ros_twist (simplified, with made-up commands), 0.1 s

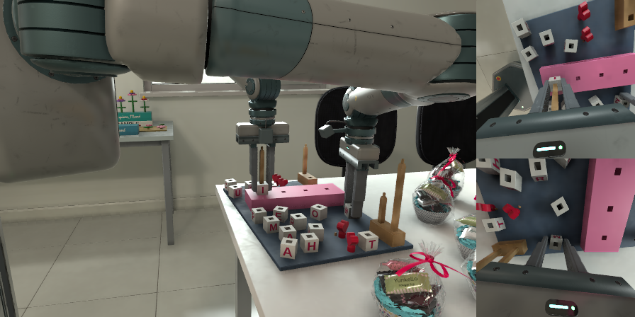R 665 -97 816, 0 0 -100, 48 88 0, 41. L 512 77 850, 0 -1 -100, 93 -36 0, 28. Base. Camera 20 -628 1151, 49 83 -26, 86 -51 0

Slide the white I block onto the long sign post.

right_twist: {linear: {x: -0.008, y: 0.002, z: -0.003}, angular: {x: 0.00, y: 0.00, z: 0.00}}
right_gripper: {position: 0.041}
left_twist: {linear: {x: 0.000, y: 0.000, z: 0.000}, angular: {x: 0.00, y: 0.00, z: 0.00}}
left_gripper: {position: 0.001}
cmd_vel: {linear: {x: 0.000, y: 0.000}, angular: {z: 0.00}}
